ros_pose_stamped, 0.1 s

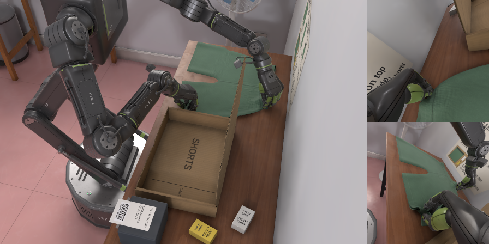R 348 -49 16, 0 1 -100, 71 70 1, 0, tips 18 43 122, 25 58 126, 4 58 125, -13 54 122, -28 55 109. L 647 28 16, 0 0 -100, -65 76 0, 0, tips 15 -50 124, 22 -53 126, 5 -49 125, -12 -47 122, -27 -49 110. Base. Camera 552 -1055 1041, -14 67 -73, 98 20 0
right_pose: {position: {x: 0.3484, y: -0.0486, z: 0.0161}, orientation: {x: -0.388, y: -0.922, z: -0.005, w: 0.002}}
right_gripper: {position: 0.0000}
right_thumb: {thumb_x: 0.0180, thumb_y: 0.0433, thumb_z: 0.1222}
right_index: {index_x: 0.0254, index_y: 0.0577, index_z: 0.1256}
right_middle: {middle_x: 0.0044, middle_y: 0.0584, middle_z: 0.1252}
right_ring: {ring_x: -0.0130, ring_y: 0.0541, ring_z: 0.1224}
right_little: {little_x: -0.0279, little_y: 0.0550, little_z: 0.1093}
left_pose: {position: {x: 0.6466, y: 0.0284, z: 0.0164}, orientation: {x: -0.350, y: 0.937, z: 0.000, w: 0.002}}
left_gripper: {position: 0.0000}
left_thumb: {thumb_x: 0.0145, thumb_y: -0.0501, thumb_z: 0.1235}
left_index: {index_x: 0.0220, index_y: -0.0534, index_z: 0.1265}
left_middle: {middle_x: 0.0050, middle_y: -0.0489, middle_z: 0.1249}
left_ring: {ring_x: -0.0123, ring_y: -0.0473, ring_z: 0.1218}
left_little: {little_x: -0.0272, little_y: -0.0490, little_z: 0.1095}
base: {forward: 0.0000, left: 0.0000, turn_left: 0.000}

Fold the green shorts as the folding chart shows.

right_pose: {position: {x: 0.3477, y: -0.0489, z: 0.0140}, orientation: {x: -0.388, y: -0.922, z: -0.003, w: 0.003}}
right_thumb: {thumb_x: 0.0197, thumb_y: 0.0714, thumb_z: 0.1061}
right_index: {index_x: 0.0198, index_y: 0.0386, index_z: 0.1171}
right_middle: {middle_x: 0.0046, middle_y: 0.0479, middle_z: 0.1205}
right_ring: {ring_x: -0.0130, ring_y: 0.0520, ring_z: 0.1213}
right_little: {little_x: -0.0279, little_y: 0.0545, little_z: 0.1093}
left_pose: {position: {x: 0.6456, y: 0.0288, z: 0.0137}, orientation: {x: -0.349, y: 0.937, z: 0.002, w: 0.001}}
left_thumb: {thumb_x: 0.0198, thumb_y: -0.0819, thumb_z: 0.1061}
left_index: {index_x: 0.0190, index_y: -0.0318, index_z: 0.1165}
left_middle: {middle_x: 0.0049, middle_y: -0.0395, middle_z: 0.1195}
left_little: {little_x: -0.0271, little_y: -0.0497, little_z: 0.1095}
base: {forward: -0.0001, left: 0.0000, turn_left: 0.000}
